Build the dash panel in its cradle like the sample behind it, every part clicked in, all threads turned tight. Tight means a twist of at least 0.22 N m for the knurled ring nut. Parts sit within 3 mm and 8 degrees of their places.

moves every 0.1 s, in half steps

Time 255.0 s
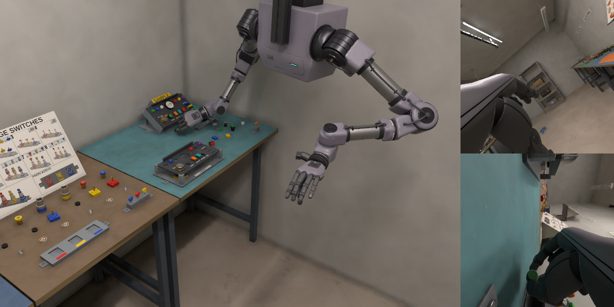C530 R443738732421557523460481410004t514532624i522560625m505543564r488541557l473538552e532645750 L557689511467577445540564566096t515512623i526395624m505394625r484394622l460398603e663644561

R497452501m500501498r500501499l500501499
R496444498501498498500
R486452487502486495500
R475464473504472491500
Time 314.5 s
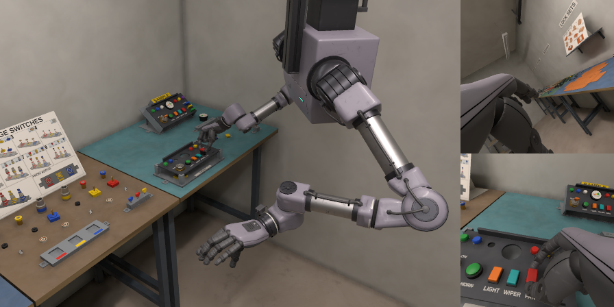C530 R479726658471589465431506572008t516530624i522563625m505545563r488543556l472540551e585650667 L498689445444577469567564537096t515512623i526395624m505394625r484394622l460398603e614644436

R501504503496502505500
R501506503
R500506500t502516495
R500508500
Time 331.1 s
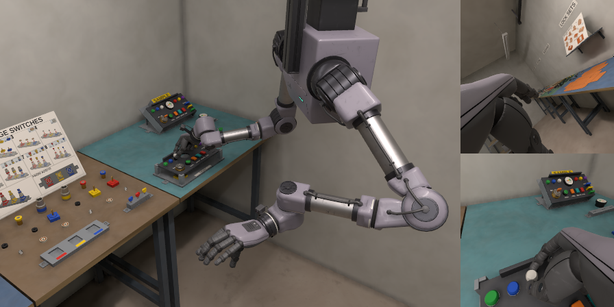C530 R449728646450584480478510597005t515532624i522560625m505544563r488543556l472541551e561678629 L498689445444577469567564537096t515512623i526395624m505394625r484394622l460398603e614644436

hold
hold
hold
R500504500
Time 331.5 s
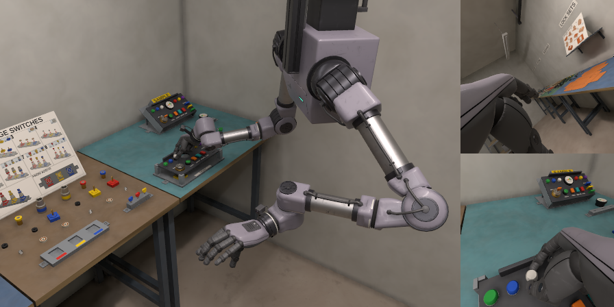C530 R450729646450584480478510597005t515532624i522560625m505544563r488543556l472541551e561678629 L498689445444577469567564537096t515512623i526395624m505394625r484394622l460398603e614644436

R500508500
R500508500
Rt501509498i499490497
R500502500t501503499i500497499
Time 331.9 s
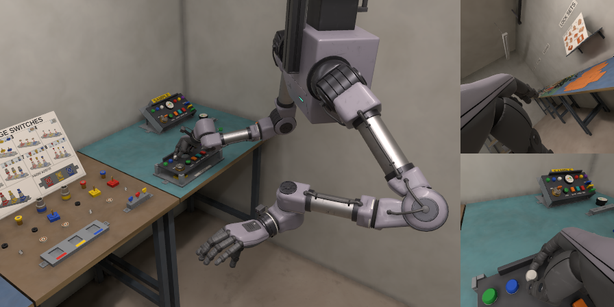C530 R450730646450584480478510597005t515532624i522560625m505544563r488543556l472541551e560678629 L498689445444577469567564537096t515512623i526395624m505394625r484394622l460398603e614644436

Rt500499500i500501500
hold
Rt500499500i500501500
hold
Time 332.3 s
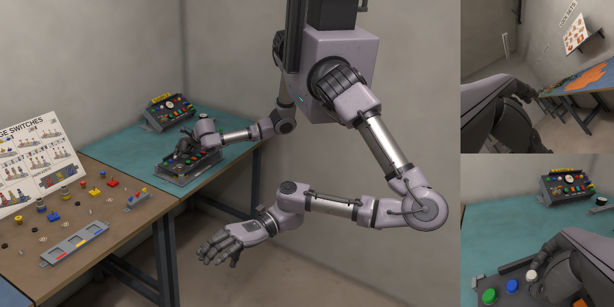C530 R449730646450584480478510597008t515530624i522562625m505544563r488543556l472541551e560678628 L498689445444577469567564537096t515512623i526395624m505394625r484394622l460398603e614644436

Rt500498500i500502500
hold
Rt500498500m500500501
Rt500498500i500501500m500499505r500498504l500498504
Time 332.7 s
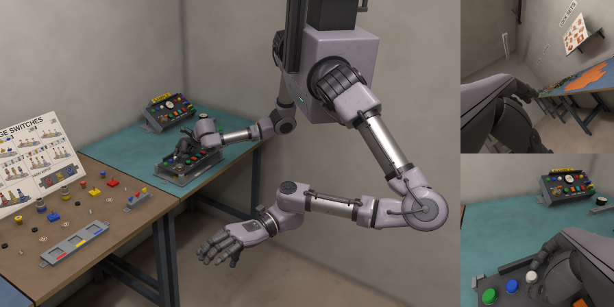C530 R449730646450584480478510597010t515529624i522564625m505544563r488543556l472541551e560678628 L498689445444577469567564537096t515512623i526395624m505394625r484394622l460398603e614644436

Ri500502500m500498507r500497506l500499504
Rm500499507r500497507l500499504
Rm500500505r500499505l500499504
Ri500502501r500500503
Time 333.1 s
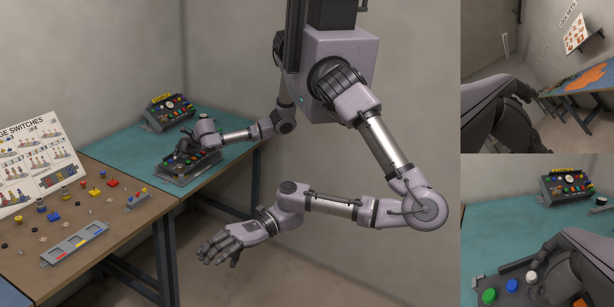C530 R450730646450584480478510597011t515527624i522565625m505543572r489540564l473539557e560678628 L498689445444577469567564537096t515512623i526395624m505394625r484394622l460398603e614644436

hold
R500498500i500502501
R500492500
R500484500
R500474500t500499500m500500501r500500501l500499501
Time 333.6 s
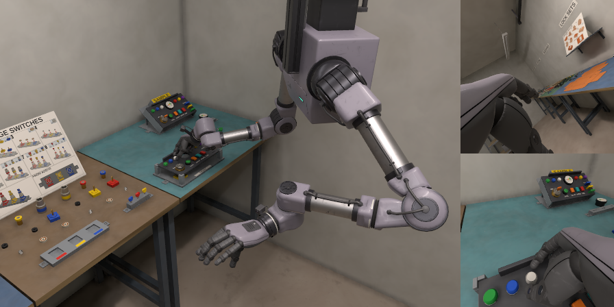C530 R450728646450584480479510597012t515527624i522567626m505543573r489540565l473538558e561678629 L498689445444577469567564537096t515512623i526395624m505394625r484394622l460398603e614644436

R497470501502498501500t500498500
R486468507509492504500t500495500i500504499r500500501
R479470512517482506500t501492500i501508499m500500501l500500501
R477474516523476506500t500490500i501510500
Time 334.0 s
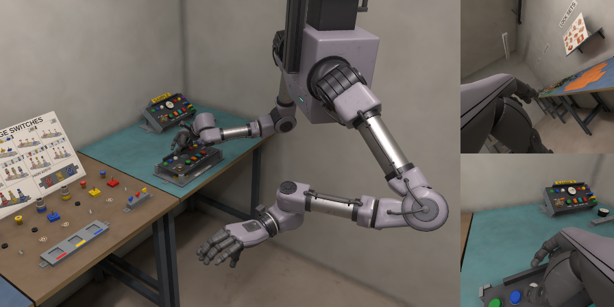C530 R448723647450584482474505597017t515524624i522569625m505543573r489540565l473537559e561677631 L498689445444577469567564537096t515512623i526395624m505394625r484394622l460398603e614644436

R484482517527474504500t500489500i501511500
R487488514526474501500t500489500i501510500
R491490511526472501500
R491490511528472502500t500496500
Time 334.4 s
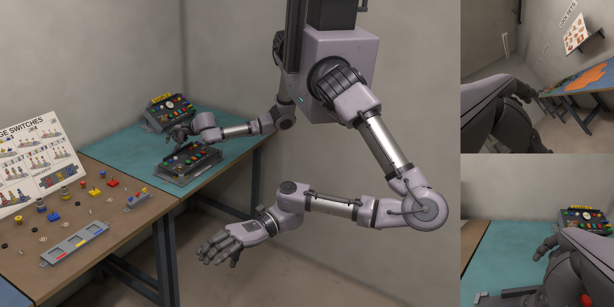C530 R444719651451586489453484587038t515510624i524583625m505543574r489540566l473537560e561676635 L498689445444577469567564537096t515512623i526395624m505394625r484394622l460398603e614644436

R493492510528474502500
R493492506527474499500
R493492506527474499500
R493492506527474499500
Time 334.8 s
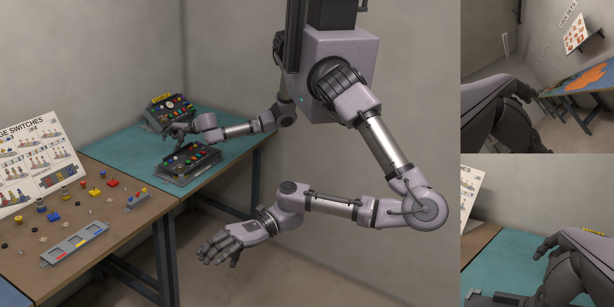C530 R442717653452588498438468571040t515508624i524584625m505543574r489540566l473537560e562675638 L498689445444577469567564537096t515512623i526395624m505394625r484394622l460398603e614644436

R494494504527472499500
R493494501527472499500
R494494499527474499500
R496494498527474499500
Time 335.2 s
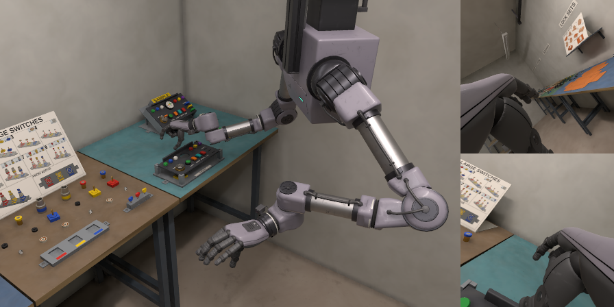C530 R441716653452588507425456549040t515508624i524584625m505543574r489540566l473537560e563673642 L498689445444577469567564537096t515512623i526395624m505394625r484394622l460398603e614644436

R496494498527474499500
R496496500527474499500
R495496498528472497500
R496496494526472496500
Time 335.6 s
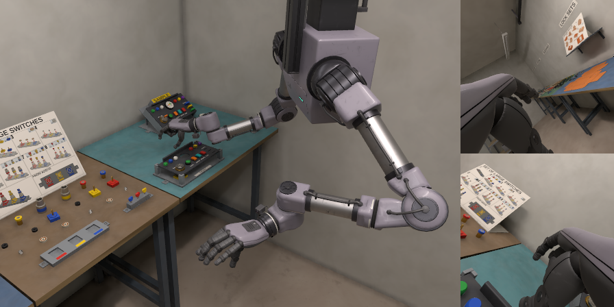C530 R440715653451586515417449523040t515508624i524584625m505543574r489540566l473537560e563671645 L498689445444577469567564537096t515512623i526395624m505394625r484394622l460398603e614644436

R496496494525474498500
R498496495527474499500
R498496495528472497500
R498498495526472496500
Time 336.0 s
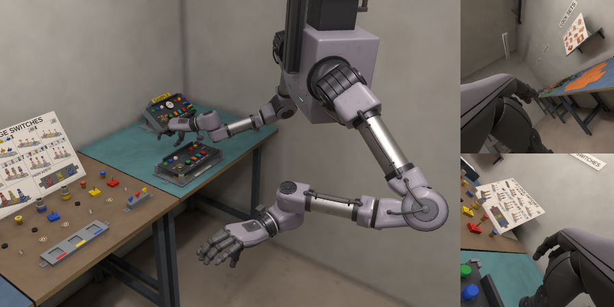C530 R439714652449583523414449495040t515508624i524584625m505543574r489540566l473537560e563670648 L498689445444577469567564537096t515512623i526395624m505394625r484394622l460398603e614644436

R499498493525472498500
R501498494527474499500
R501498494527474499500
R499498493525472498500
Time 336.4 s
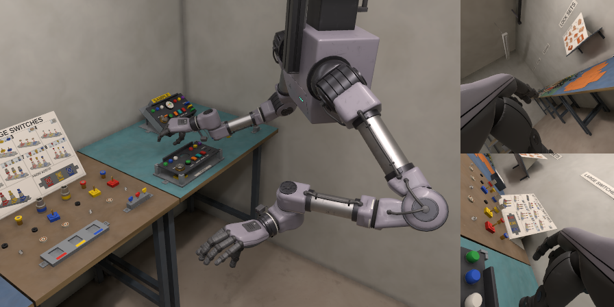C530 R439713651445579528417453471040t515508624i524584625m505543574r489540566l473537560e563668652 L498689445444577469567564537096t515512623i526395624m505394625r484394622l460398603e614644436

R499498493525474498500
R501500494525474498500
R502500490525472498500
R502500492525472498500
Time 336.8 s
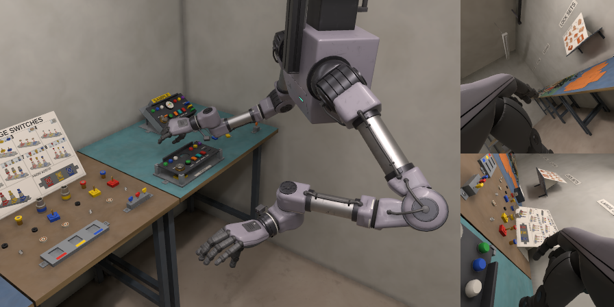C530 R439713649439573531426463444040t515508624i524584625m505543574r489540566l473537560e562666655 L498689445444577469567564537096t515512623i526395624m505394625r484394622l460398603e614644436

R502500492528472497500
R503500493528472497500
R504500495525472498500
R504502495525472498500
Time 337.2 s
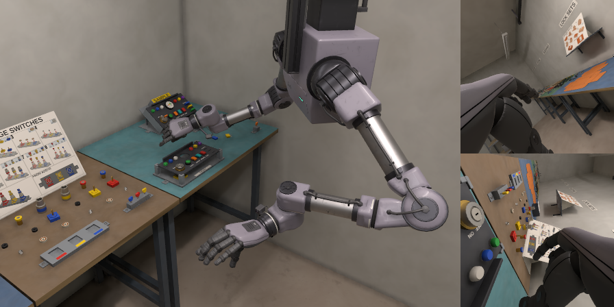C530 R440713648434567532440477424040t515508624i524584625m505543574r489540566l473537560e561663659 L498689445444577469567564537096t515512623i526395624m505394625r484394622l460398603e614644436

R504502495525472498500
R504500495525472498500
R504500495525472498500
R503500497525472498500
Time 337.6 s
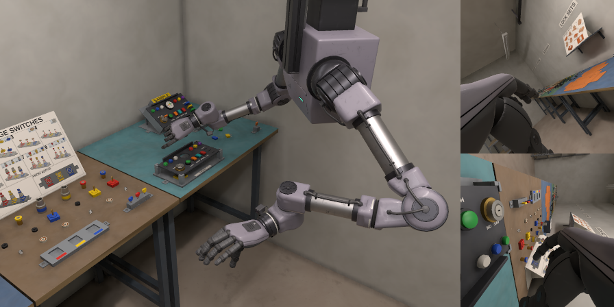C530 R441713647428562530457494410040t515508624i524584625m505543574r489540566l473537560e560660662 L498689445444577469567564537096t515512623i526395624m505394625r484394622l460398603e614644436

R505500498525472498500
R506500501525470498500
R506502501525470498500
R505502502525472498500
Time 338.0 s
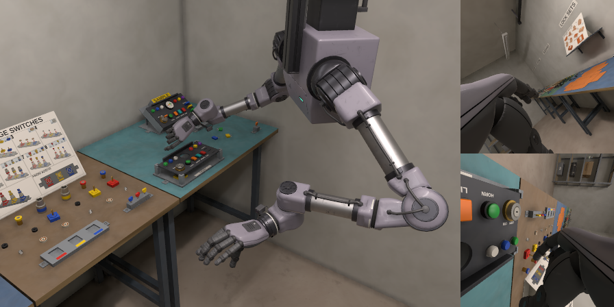C530 R442713646422557525478513403040t515508624i524584625m505543574r489540566l473537560e558658665 L498689445444577469567564537096t515512623i526395624m505394625r484394622l460398603e614644436

R507500503523472497500
R505500502514482498500
R502500501505494498500
hold
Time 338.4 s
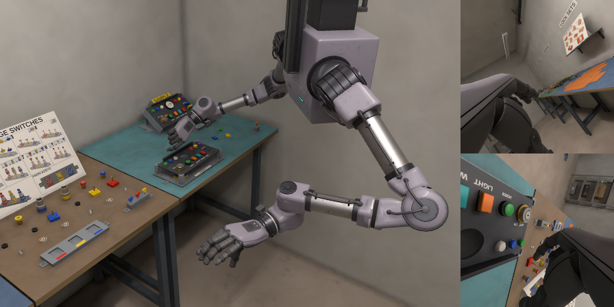C530 R442713647419555521491524403040t515508624i524584625m505543574r489540566l473537560e556656667 L498689445444577469567564537096t515512623i526395624m505394625r484394622l460398603e614644436

R500500500
R499500502502498501500
R503500503509490500500
R506502505519478498500
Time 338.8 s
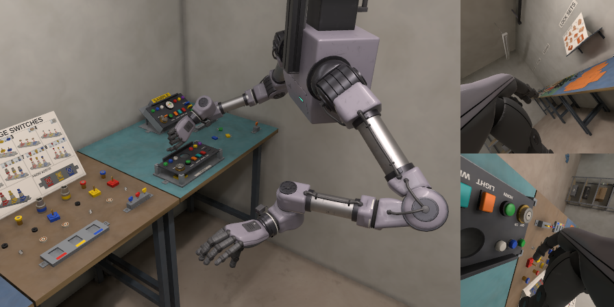C530 R443713647419555520494527404040t515508624i524584625m505543574r489540566l473537560e556655667 L498689445444577469567564537096t515512623i526395624m505394625r484394622l460398603e614644436

R509502509526472496500
R510500511526472496500
R509500513524472496500
R510502516524470496500
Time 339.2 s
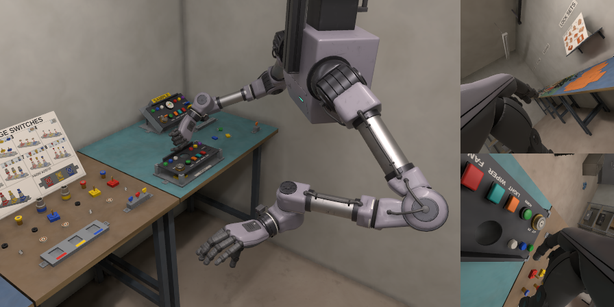C530 R445713649417553513514544411040t515508624i524584625m505543574r489540566l473537560e554652671 L498689445444577469567564537096t515512623i526395624m505394625r484394622l460398603e614644436

R511502518525470494500
R512500521525472494500
R514500526526472492500
R515502529526472492500
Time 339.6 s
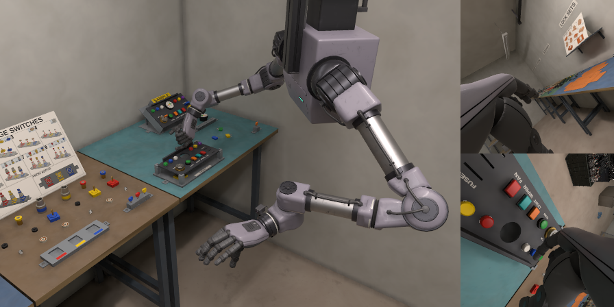C530 R448713653417555505535558427040t515508624i524584625m505543574r489540566l473537560e552648674 L498689445444577469567564537096t515512623i526395624m505394625r484394622l460398603e614644436

R516504532524472491500
R519504535525474489500
R522502539526474487500
R523502541526474487500
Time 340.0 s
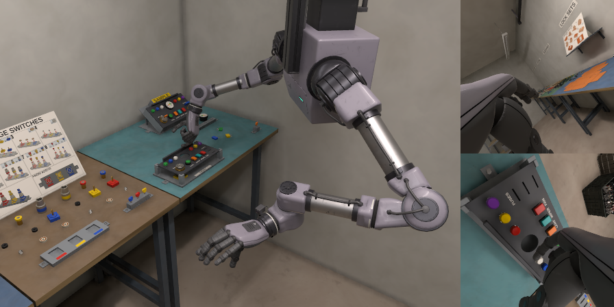C530 R452714660421561499552567448040t515508624i524584625m505543574r489540566l473537560e550643677 L498689445444577469567564537096t515512623i526395624m505394625r484394622l460398603e614644436

R524502544524476487500
R529502548523474484500
R533502553524476482500
R537504554524476480500
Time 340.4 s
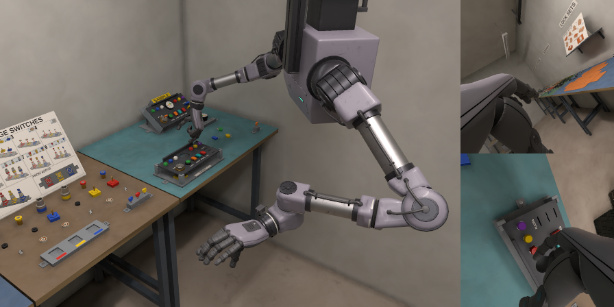C530 R458715671428570496567568471040t515508624i524584625m505543574r489540566l473537560e548638680 L498689445444577469567564537096t515512623i526395624m505394625r484394622l460398603e614644436

R541504554523476478500
R545504556522478477500
R549504557521480474500
R553504557519480473500
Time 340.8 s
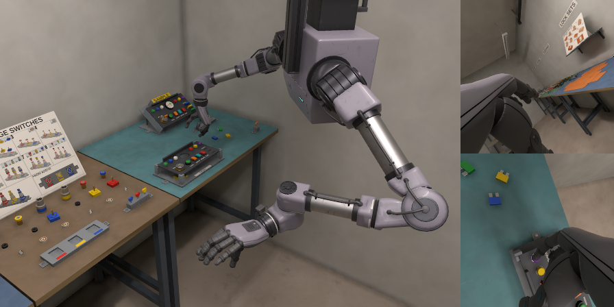C530 R468716683442581497581558494040t515508624i524584625m505543574r489540566l473537560e548633682 L498689445444577469567564537096t515512623i526395624m505394625r484394622l460398603e614644436

R558504555518480471500
R562506552516482470500
R565506550514484469500
R570506545510484467500
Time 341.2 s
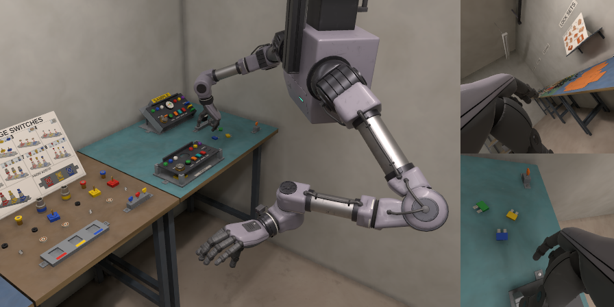C530 R482718695461592501591539513040t515508624i524584625m505543574r489540566l473537560e548630684 L498689445444577469567564537096t515512623i526395624m505394625r484394622l460398603e614644436

R574508540509484467500
R576508535508486464500
R580510528505488465500
R580514517501488465500
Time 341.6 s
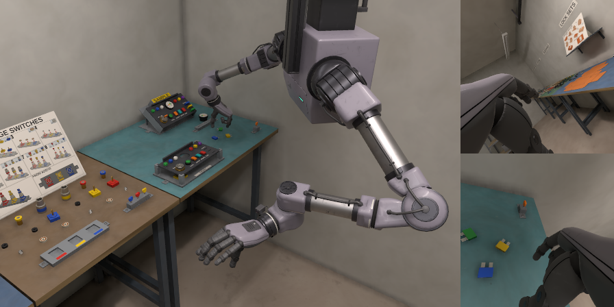C530 R500720703485599503596514525040t515508624i524584625m505543574r489540566l473537560e550629685 L498689445444577469567564537096t515512623i526395624m505394625r484394622l460398603e614644436

R572518506498492471500
R557522495497496477500
R534514493
R511506496500500496500
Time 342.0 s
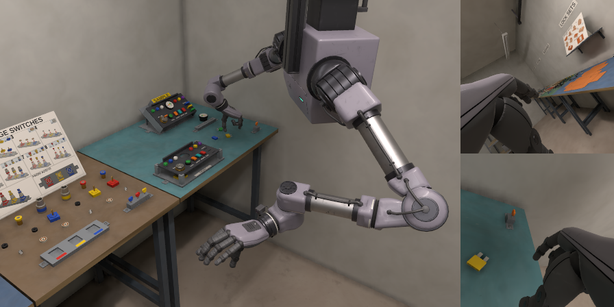C530 R513724703502600501596498529040t515508624i524584625m505543574r489540566l473537560e552632684 L498689445444577469567564537096t515512623i526395624m505394625r484394622l460398603e614644436

hold
hold
B500499500
B502495500
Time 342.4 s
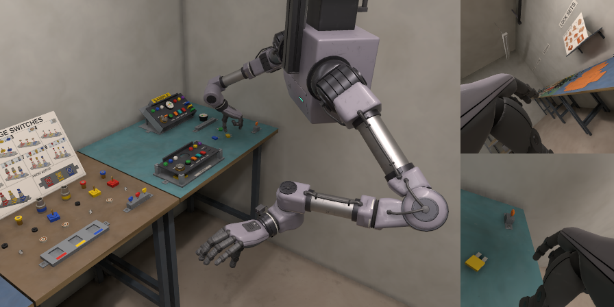C530 R513724703502600501596498529040t515508624i524584625m505543574r489540566l473537560e552633683 L498689445444577469567564537096t515512623i526395624m505394625r484394622l460398603e614644436

B505486500
R498498504 B509475500
B513465501
B516456501
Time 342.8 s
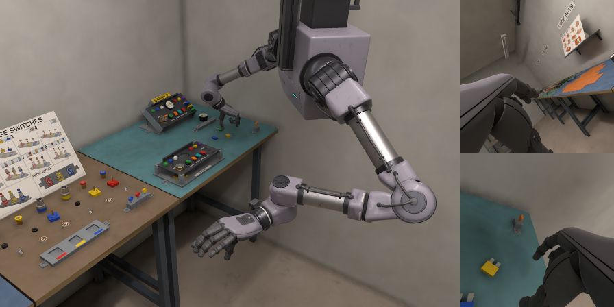C530 R508724712502600501596498529040t515508624i524584625m505543574r489540566l473537560e547632692 L493689454444577469567564537096t515512623i526395624m505394625r484394622l460398603e610644445

B518448501
B520443500
B522440500
B522439501
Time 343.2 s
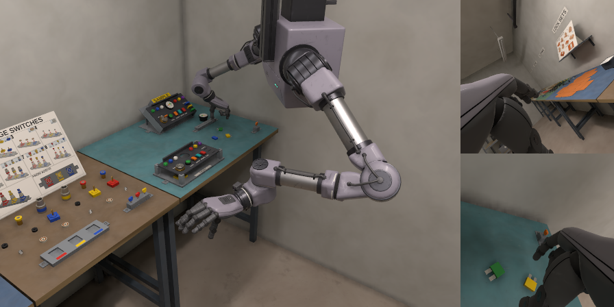C530 R497723731502600501596498529040t515508624i524584625m505543574r489540566l473537560e535632715 L483689474444577469567564537096t515512623i526395624m505394625r484394622l460398603e598644467

B522438501
B522439501
B521443501
B519449501
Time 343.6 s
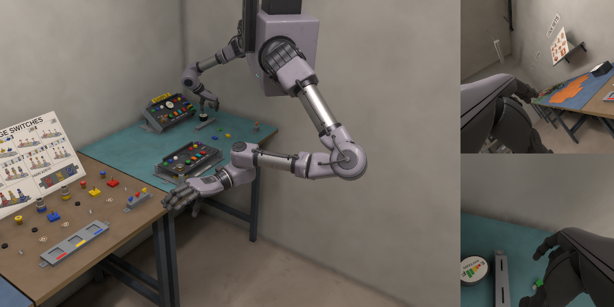C530 R481723758502600501596498529040t515508624i524584625m505543574r489540566l473537560e521632739 L468689501444577469567564537096t515512623i526395624m505394625r484394622l460398603e584644492

B515457500
B512465500
B509476500
B505486500
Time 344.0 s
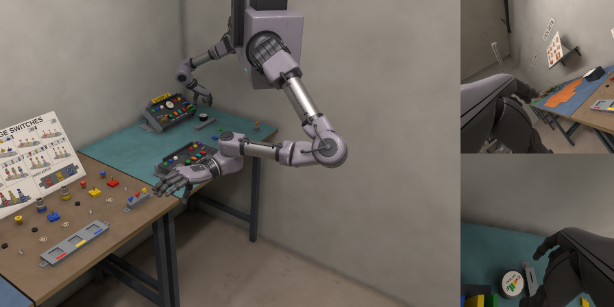C530 R473723773502600501596498529040t515508624i524584625m505543574r489540566l473537560e513632753 L460690516444577469567564537096t515512623i526395624m505394625r484394622l460398603e576644507

hold
hold
hold
hold
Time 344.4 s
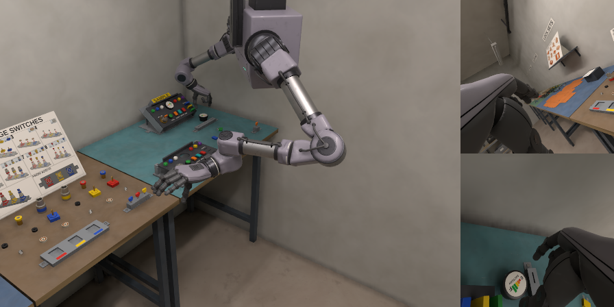C530 R473724774502600501596498529040t515508624i524584625m505543574r489540566l473537560e512632754 L460689516444577469567564537096t515512623i526395624m505394625r484394622l460398603e576644508

hold
hold
hold
R502516501
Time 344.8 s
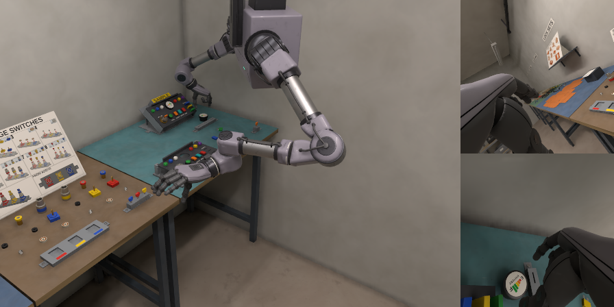C530 R473724774502600501596498529040t515508624i524584625m505543574r489540566l473537560e512632754 L459689516444577469567564537096t515512623i526395624m505394625r484394622l460398603e576644508

R503530503
R504536502
R501532503
R501520503
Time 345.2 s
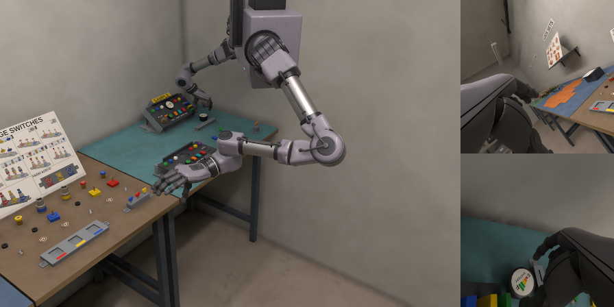C530 R473730774502600501596497529040t515508624i524584625m505543574r489540566l473537560e512639751 L459689516444577469567564537096t515512623i526395624m505394625r484394622l460398603e576644508

R500506500
hold
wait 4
R501500498
hold
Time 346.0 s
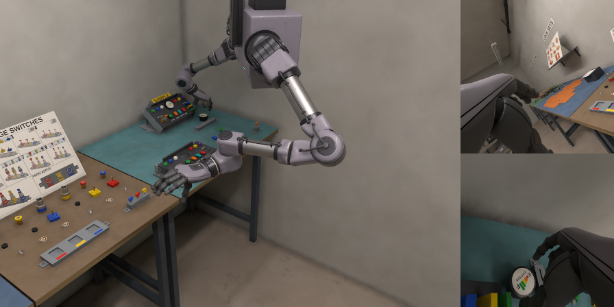C530 R473731774502600501596498529040t515508624i524584625m505543574r489540566l473537560e512639751 L459689516444577469567564537096t515512623i526395624m505394625r484394622l460398603e576644508

hold
hold
R499512502499500502500
R499526502
R500530500
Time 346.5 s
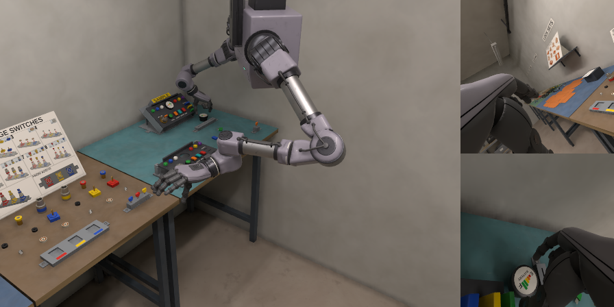C530 R473734775502600500596498529040t515508624i524584625m505543574r489540566l473537560e511641749 L459689516444577469567564537096t515512623i526395624m505394625r484394622l460398603e576644508

R500526500t500503500i500498500
R499518502t500506500i499495500
R500514500
Rt500499500i500499500
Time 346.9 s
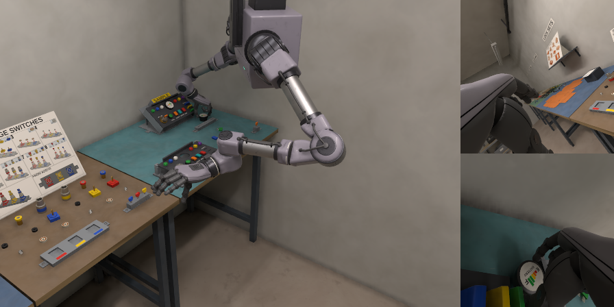C530 R473738775502600500596498529033t515513624i523580625m505543574r489540566l473537560e510645747 L459689516444577469567564537096t515512623i526395624m505394625r484394622l460398603e576644508

R500502500t500501500i500499500
Rt500503500i499495500m500500499
Rt500509499i499489499m500500497r500501498l500500498
Rt500501500i500498500m500501500r500500501l500501500
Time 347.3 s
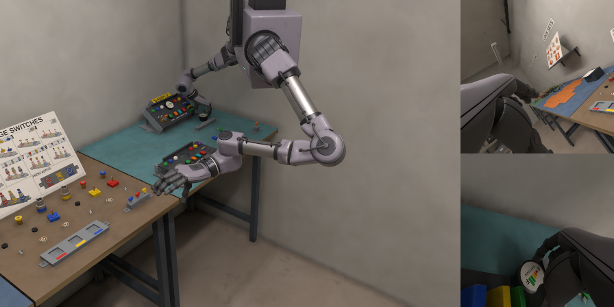C530 R473739775501600501596498529030t515514624i523576625m505543572r489540565l473538559e510645747 L459689516444577469567564537096t515512623i526395624m505394625r484394622l460398603e576644508

Rt501505500i500497500m500500501r500500501
Rt501511499i499491499m500500499r500500499l500500499
Rt502518498i499484497m500500497r500500497l500500497
Ri499484497m500500497
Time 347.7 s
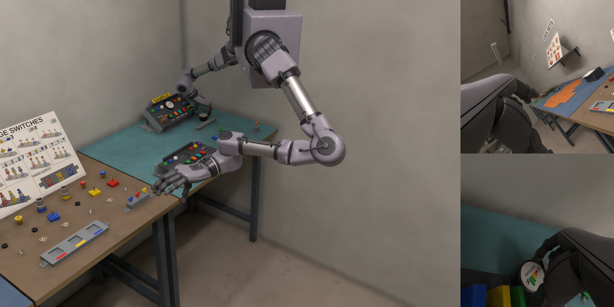C530 R473739774501600501596498529029t514516624i523576626m505543572r489540564l473538558e510645747 L459689516444577469567564537096t515512623i526395624m505394625r484394622l460398603e576644508

Rt502518497i499482496m500500497r500500497l500500498
Rm500500497r500500497l500500498
Rm500500497l500500498
Rm500500497r500500497l500500498
hold
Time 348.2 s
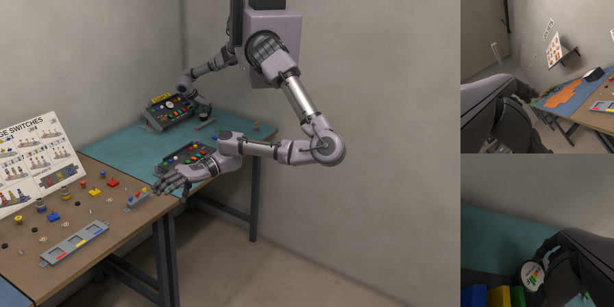C530 R473739775501600501596498529028t514516624i523576625m505544567r489540560l473538554e510645747 L459689516444577469567564537096t515512623i526395624m505394625r484394622l460398603e576644508

R500494500m500500497r500501497l500501498
R500488500
R499484502
R502482501t503518497m500501498r500501499l500501498
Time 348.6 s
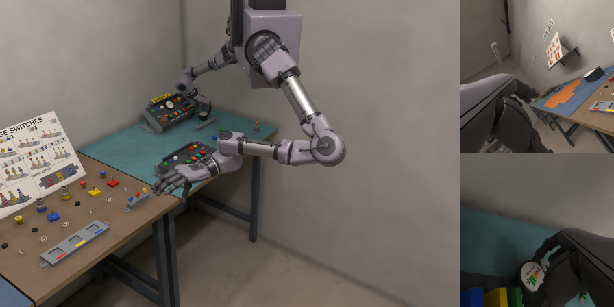C530 R473737775501600501596498529028t514516624i523576625m505544564r488541557l473539552e511643748 L459689516444577469567564537096t515512623i526395624m505394625r484394622l460398603e576644508

R501474498
R500464500
R498452495500508500500
R499446484498518499500
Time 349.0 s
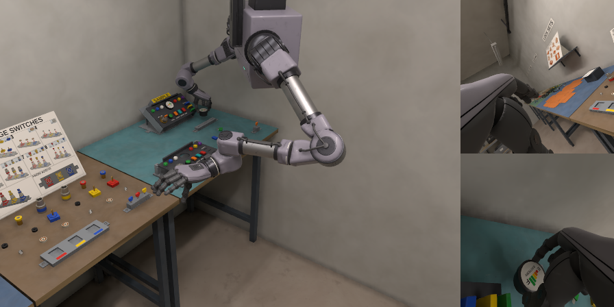C530 R473730774501600501596499529029t514516624i523576625m505545563r488542557l472540551e512637752 L459689516444577469567564537096t515512623i526395624m505394625r484394622l460398603e576644508

R496452474498528499500
R495462467498534499500
R493468457500538500500
R493472453500538500500
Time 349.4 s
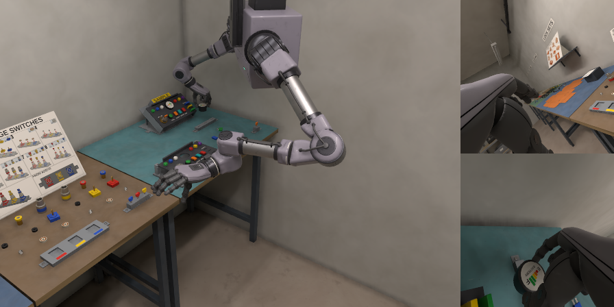C530 R472720767501600501600499504029t514516624i523576625m505545563r488542556l472540551e512631755 L459689516444577469567564537096t515512623i526395624m505394625r484394622l460398603e576644508

R493478444498536499500
R490480436498536499500t504518497r500501499
R489482427498538499500
R488484420500538500500
